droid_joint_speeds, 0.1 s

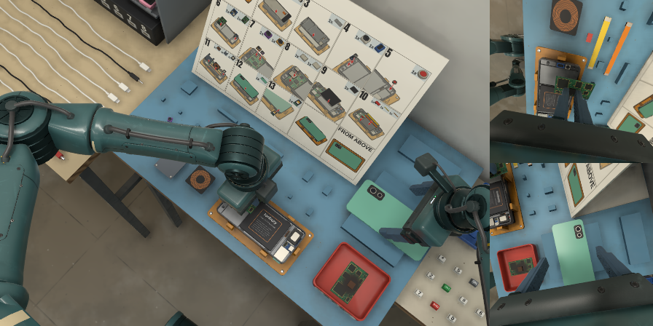R joints 74 17 -75 57 -92 78 -54, 592 -58 75, 0 34 -94, 100 0 0, 90. L joints 73 46 -84 105 76 -79 149, 456 164 57, 8 -12 -99, 100 0 8, 11. Torso joints 377. Base. Camera 260 39 861, 27 21 -94, 63 -78 1

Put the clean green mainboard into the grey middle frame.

[0.00, 0.00, 0.00, 0.00, 0.00, 0.00, 0.00, 0.18, -0.14, 0.31, 0.02, 0.40, -0.15, 0.20, 0.11, 0.92, 0.000, 0.000, 0.000, 0.00]
